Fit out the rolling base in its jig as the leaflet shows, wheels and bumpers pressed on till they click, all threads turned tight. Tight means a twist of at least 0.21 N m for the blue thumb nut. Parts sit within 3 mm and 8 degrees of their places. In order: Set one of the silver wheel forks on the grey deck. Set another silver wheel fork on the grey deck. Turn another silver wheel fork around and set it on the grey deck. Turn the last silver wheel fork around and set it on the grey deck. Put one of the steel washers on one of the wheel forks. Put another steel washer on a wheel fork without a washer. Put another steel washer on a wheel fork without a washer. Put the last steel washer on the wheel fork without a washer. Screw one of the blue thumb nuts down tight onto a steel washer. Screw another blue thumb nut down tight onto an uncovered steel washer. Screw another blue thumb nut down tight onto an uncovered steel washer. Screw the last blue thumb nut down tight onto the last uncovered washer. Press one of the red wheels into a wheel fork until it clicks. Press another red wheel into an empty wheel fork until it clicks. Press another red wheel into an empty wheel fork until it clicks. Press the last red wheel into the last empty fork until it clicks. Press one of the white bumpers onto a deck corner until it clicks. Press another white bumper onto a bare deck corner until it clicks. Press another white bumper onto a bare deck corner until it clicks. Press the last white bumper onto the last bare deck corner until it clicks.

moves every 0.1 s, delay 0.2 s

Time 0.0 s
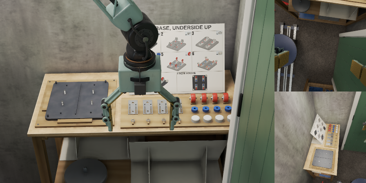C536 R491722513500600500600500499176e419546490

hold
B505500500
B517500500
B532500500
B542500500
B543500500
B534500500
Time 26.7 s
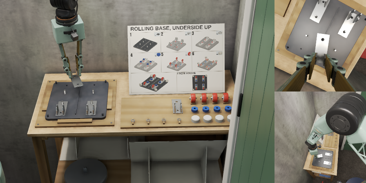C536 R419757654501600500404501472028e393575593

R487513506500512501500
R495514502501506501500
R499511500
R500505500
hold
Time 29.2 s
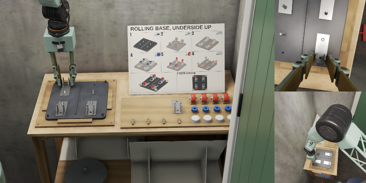C536 R409771658500600500400500501042e390584603

hold
R500485500
R503471499
R516464493
R532472487
R545484481
R551493479
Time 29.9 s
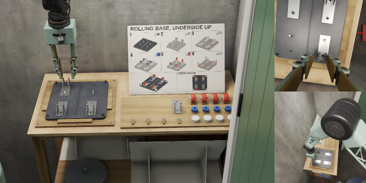C536 R414760657501600501400501501042e390578597

R553500479
R553500479
R552500478
R552501478
R553501478
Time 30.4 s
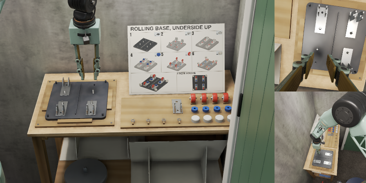C536 R440757647499600501400499501042e405576588

R553500479
R553500478
R552500479
R552501479
R553501479
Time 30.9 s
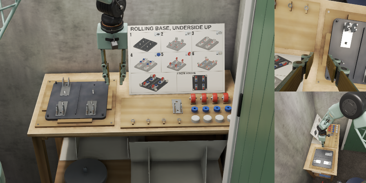C536 R468757636498600501400498501042e422579580

R552501478
R552500478
R552500479
R552501479
R551500479
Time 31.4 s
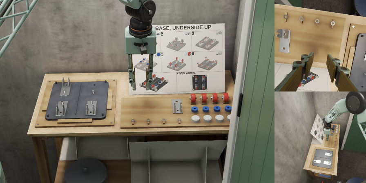C536 R495757625498600501400498501042e438583572

R551500479
R547502481
R542504484
R533508487
R525512490
